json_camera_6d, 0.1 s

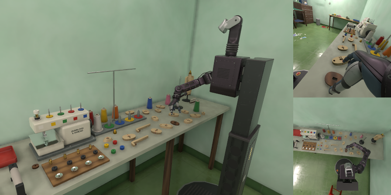R 229 120 1437, 21 97 -10, -82 12 -57, 53, tips 13 -5 104, 13 83 105, 5 37 62, -8 34 55, -18 33 51. Base. Camera 625, 5 -95 -30
{"arm": {"position": [0.229, 0.120, 1.437], "rotation": [0.540, -0.195, -0.819, -0.816, 0.118, -0.566], "gripper": 0.053, "thumb": [0.013, -0.005, 0.104], "index": [0.013, 0.083, 0.105], "middle": [0.005, 0.037, 0.062], "ring": [-0.008, 0.034, 0.055], "little": [-0.018, 0.033, 0.051]}, "base": [0.000, 0.000, 0.000]}

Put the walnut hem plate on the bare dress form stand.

{"arm": {"position": [0.217, 0.149, 1.449], "rotation": [0.540, -0.189, -0.820, -0.817, 0.118, -0.565], "gripper": 0.052, "thumb": [0.013, -0.004, 0.105], "index": [0.013, 0.083, 0.105], "middle": [0.005, 0.036, 0.063], "ring": [-0.008, 0.034, 0.056], "little": [-0.018, 0.033, 0.051]}, "base": [0.000, 0.000, 0.000]}
